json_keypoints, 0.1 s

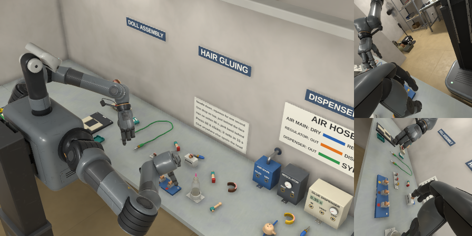R 430 -247 172, 34 -6 -94, 60 78 16, 96, tips 17 -10 123, 29 102 125, 6 101 125, -13 40 67. L 440 81 150, -1 -1 -100, 46 89 -1, 10, tips 17 -27 124, 25 -65 125, 6 -44 75, -13 -40 66. Camera -456 -1160 1334, 58 58 -58, 71 -71 -1
{"right": {"points": [389.4, -239.1, 284.6, 395.2, -291.7, 162.4, 464.7, -201.4, 181.4], "thumb": [17.1, -10.4, 122.6], "index": [28.7, 102.0, 124.5], "middle": [5.6, 101.2, 124.5], "ring": [-13.1, 39.9, 66.6]}, "left": {"points": [441.5, 81.5, 270.4, 447.2, 94.4, 150.3, 433.3, 67.3, 150.6], "thumb": [16.7, -27.4, 123.6], "index": [25.2, -65.2, 124.7], "middle": [5.6, -43.7, 74.7], "ring": [-13.1, -40.3, 66.3]}}

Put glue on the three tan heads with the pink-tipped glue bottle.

{"right": {"points": [395.8, -265.7, 282.6, 398.8, -289.8, 156.2, 462.4, -226.8, 179.7], "thumb": [17.1, 4.4, 123.6], "index": [27.7, 90.5, 124.9], "middle": [5.6, 89.4, 124.5], "ring": [-13.1, 40.0, 66.1]}, "left": {"points": [459.2, 78.1, 253.4, 462.5, 92.0, 133.2, 453.6, 62.5, 133.5], "thumb": [16.9, -27.6, 123.5], "index": [25.3, -65.1, 124.7], "middle": [5.6, -43.7, 74.8], "ring": [-13.3, -40.6, 65.8]}}
